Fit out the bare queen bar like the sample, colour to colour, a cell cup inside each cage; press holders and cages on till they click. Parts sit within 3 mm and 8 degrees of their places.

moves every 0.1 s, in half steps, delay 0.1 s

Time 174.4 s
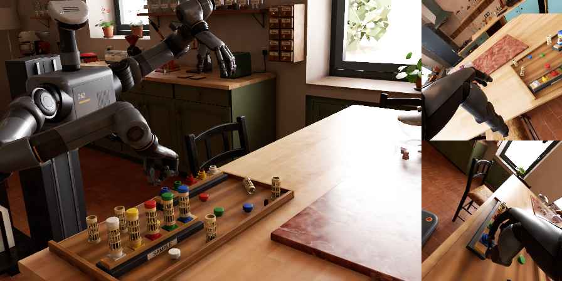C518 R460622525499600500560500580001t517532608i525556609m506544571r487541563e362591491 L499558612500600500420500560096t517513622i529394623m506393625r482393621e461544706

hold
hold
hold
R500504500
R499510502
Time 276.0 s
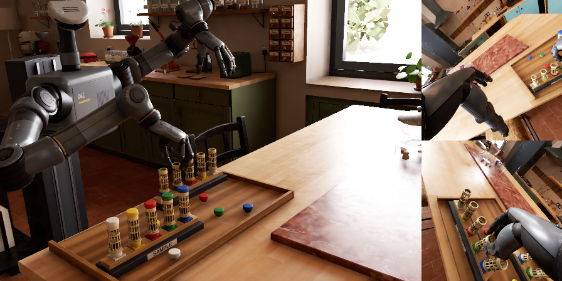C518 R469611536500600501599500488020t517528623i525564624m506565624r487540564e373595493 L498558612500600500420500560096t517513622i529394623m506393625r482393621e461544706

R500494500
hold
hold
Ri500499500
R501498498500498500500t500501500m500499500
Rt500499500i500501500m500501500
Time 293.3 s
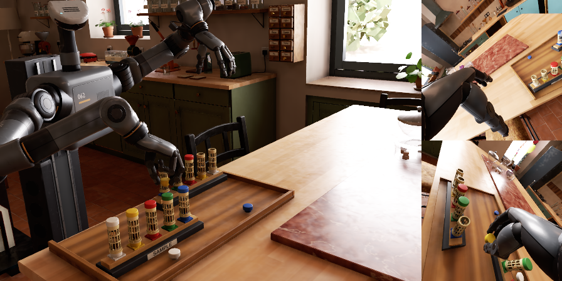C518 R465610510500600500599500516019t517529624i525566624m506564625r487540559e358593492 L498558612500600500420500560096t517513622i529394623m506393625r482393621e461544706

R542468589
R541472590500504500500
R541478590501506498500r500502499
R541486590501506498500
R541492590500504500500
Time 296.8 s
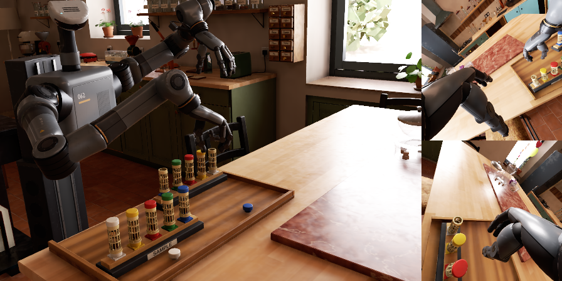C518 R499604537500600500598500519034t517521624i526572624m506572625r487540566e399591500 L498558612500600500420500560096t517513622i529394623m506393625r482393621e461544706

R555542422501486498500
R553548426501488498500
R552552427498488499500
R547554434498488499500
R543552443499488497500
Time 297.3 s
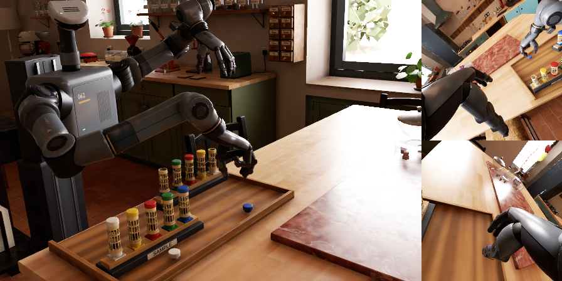C518 R512615519499600501595500530034t517521624i526572624m506572625r487540566e403591502 L498558612500600500420500560096t517513622i529394623m506393625r482393621e461544706

R530544459499488497500
R516534475498488499500
R508518488498492499500
hold
R500500500500500500500
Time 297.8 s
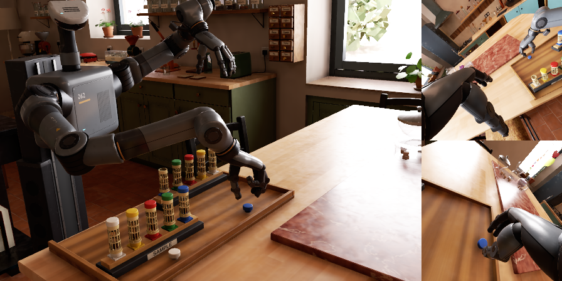C518 R518624510500600500592500539034t517521624i526572624m506572625r487540566e409591507 L498558612500600500420500560096t517513622i529394623m506393625r482393621e461544706

hold
hold
R499518502
R497536501
R498542499
R501536498t500503500i500498500m500497500
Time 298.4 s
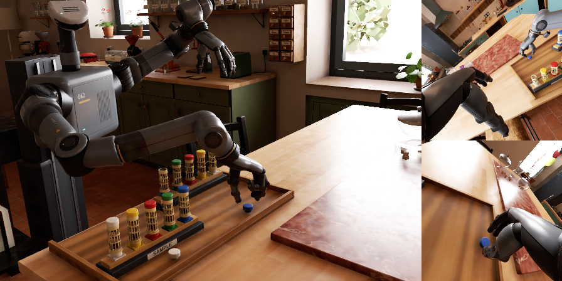C518 R518628511500600500592500539034t517521624i526572624m506572625r487540566e409593507 L498558612500600500420500560096t517513622i529394623m506393625r482393621e461544706

R500526500t500506500i500496500m500495500
R499514502m500495500
Rt500505500i500496500m500495500
Rt500504500i500496500m500495500
Rt500504500i500496500m500495500
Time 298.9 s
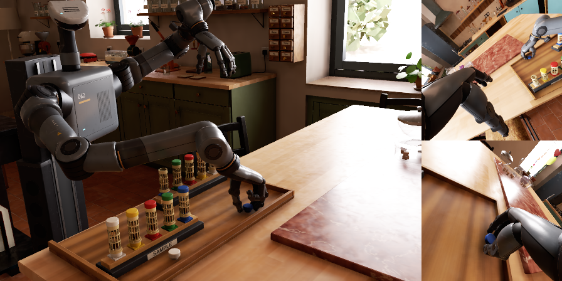C518 R518634510500600500592500539023t517527624i525567624m506567625r487540566e409595508 L498558612500600500420500560096t517513622i529394623m506393625r482393621e461544706

Rt500499500i500496500m500499500
Rt500504499i500499500m500499499
Rt501509497i500499499m500497498r500500497
R497498501t501509498
R482480505500506500500t501507498i500498499m500497499r500500497
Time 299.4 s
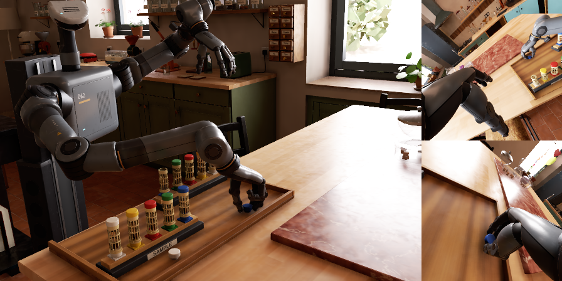C518 R518634510500600500592500539020t517528624i525566625m506564624r487540566e409595508 L498558612500600500420500560096t517513622i529394623m506393625r482393621e461544706

R462460511500514500500t500505499m500496499r500500497
R437446517500516500500t500506499i500496500r500500497e438496457
R419442521500516500500r500500497
R411440524502516501500t501508498i500496499r500500497
R411442524502516501500m500496499
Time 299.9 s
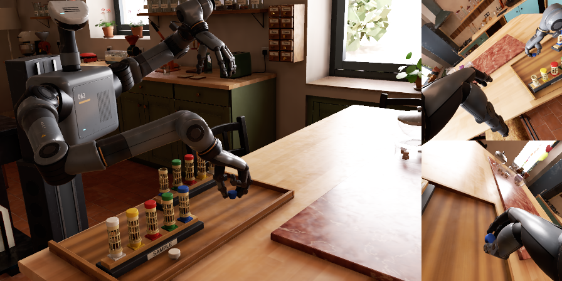C518 R503622515501600500596499527020t517529624i525566625m506564625r487540560e391595498 L498558612500600500420500560096t517513622i529394623m506393625r482393621e461544706

R411446524502516501500r500501498
R408448525501516503500r500501498
R406450526501516503500
R406454526501516503500
R408464525501518503500m500495498r500501499
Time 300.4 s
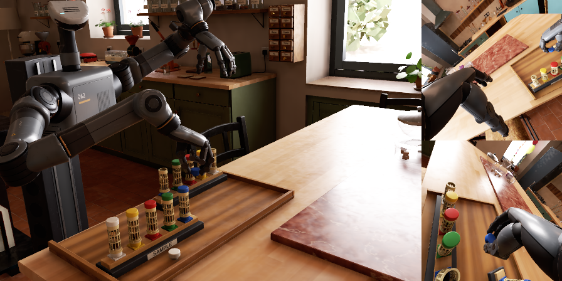C518 R478608522501600500599499512019t517529623i525566624m506564625r487541557e371589491 L498558612500600500420500560096t517513622i529394623m506393625r482393621e461544706

R416474524501518503500
R436494518502516501500
R460510510502514501500
R483510503
R496504500499504502500
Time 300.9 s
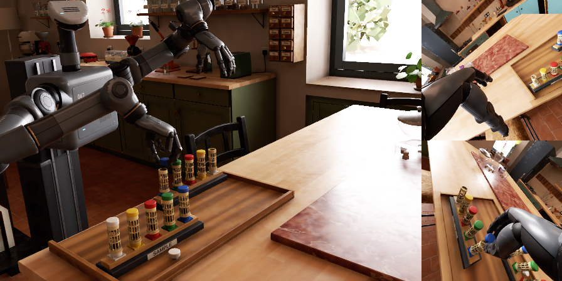C518 R461605526501600500600499498019t517529623i525566624m506564625r486542556e358586491 L498558612500600500420500560096t517513622i529394623m506393625r482393621e461544706

hold
hold
R500506500
R499514497
R499516497
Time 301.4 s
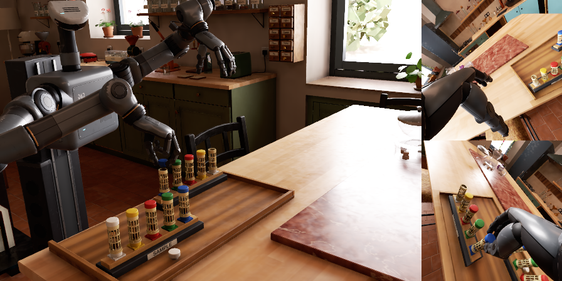C518 R461606527500600500600500496019t517529623i525566624m506564625r486542556e358587491 L498558612500600500420500560096t517513622i529394623m506393625r482393621e461544706

R500514500
R500516500
R500516500
hold
hold
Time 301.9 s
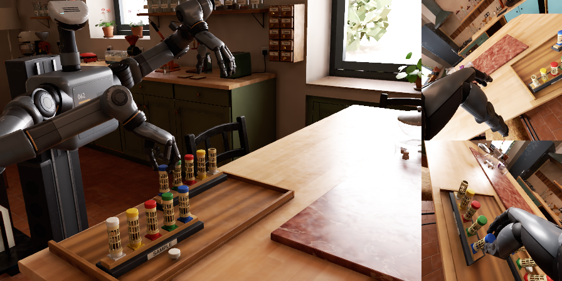C518 R461610526500600500600500496019t517529623i525565624m506564624r486542556e357588491 L498558612500600500420500560096t517513622i529394623m506393625r482393621e461544706

Rt500508499m500496499
hold
R498504499t500506499i500497500m500497499
R498504499500498500500t500502499i500499500m500499500
Rt500499500i500501500m500501500
R500504500502498501500t500499500m500501500
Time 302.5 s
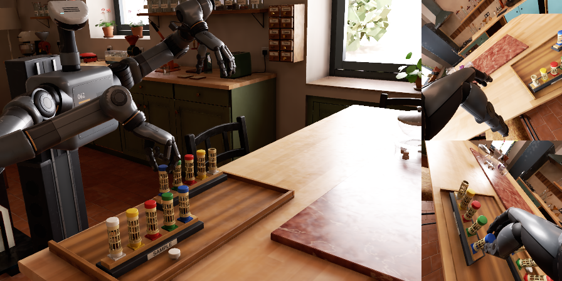C518 R461610526501600500600499497020t517528624i525566625m506564625r486542556e356588491 L498558612500600500420500560096t517513622i529394623m506393625r482393621e461544706

R500504500t500498500i500502500m500502500
Rt500498500i500503500m500503500
R501496498t500495500i501505500m500506500r500499502
R502476490500494500500r500499505
R503456475498488499500i500502500m500504500r500499505
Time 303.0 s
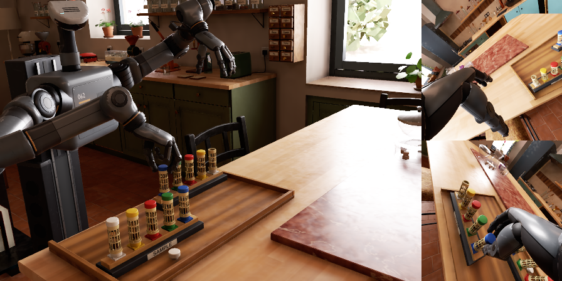C518 R461609526500600501600500498029t517524624i526570624m506569625r487542557e356588491 L498558612500600500420500560096t517513622i529394623m506393625r482393621e461544706

R509454444500484500500r500499506
R514462414500482500500t500499500r500499505
R518470398500482500500r500499504
R517478395500482500500
R517486395500482500500r500500501
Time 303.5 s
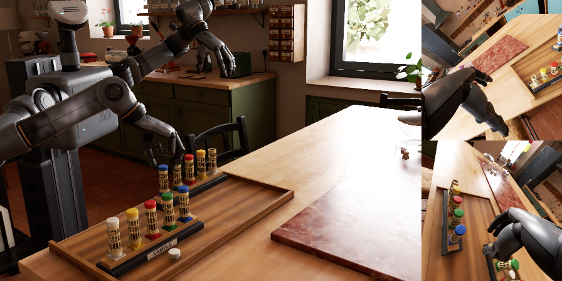C518 R465599503500600501599500516033t517522624i526572624m506572625r487540566e358584490 L498558612500600500420500560096t517513622i529394623m506393625r482393621e461544706

R517492395498482499500r500500501
R518500396498482499500
R518508396500482500500
R517520395500482500500
R517532399497484501500
